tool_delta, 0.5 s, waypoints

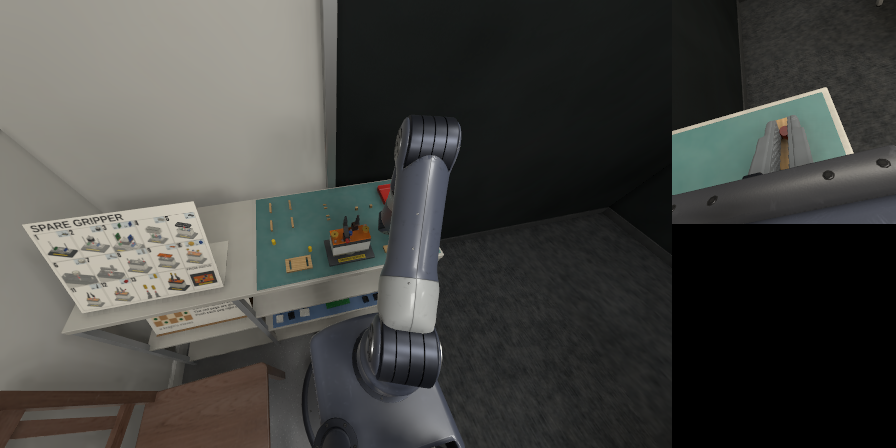R 341 695 481, 75 64 17, 22 0 -98, 11. Base. Head -13 52. Camera 733, 1 79 62, 100 -1 0

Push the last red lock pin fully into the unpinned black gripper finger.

R520498479499500499489 B500500500 E501500
